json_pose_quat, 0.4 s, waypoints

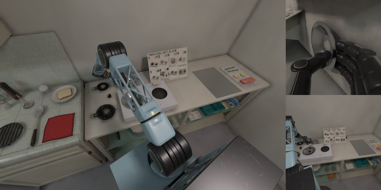R 828 -159 36, -13 -73 -67, 13 66 -74, 4, tips 0 -16 176, 30 11 178, 0 12 178, -30 10 179. Camera 5 161 842, 54 -36 -76, -55 -83 0
{"arm": {"position": [0.828, -0.159, 0.036], "rotation": [0.032, -0.083, -0.911, 0.404], "gripper": 0.004, "thumb": [0.000, -0.016, 0.176], "index": [0.030, 0.011, 0.178], "middle": [0.000, 0.012, 0.178], "ring": [-0.030, 0.010, 0.179]}}

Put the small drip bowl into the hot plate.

{"arm": {"position": [0.828, -0.159, 0.038], "gripper": 0.000, "thumb": [0.000, -0.001, 0.170], "index": [0.030, 0.002, 0.175], "middle": [0.000, 0.003, 0.175], "ring": [-0.030, 0.000, 0.174]}}
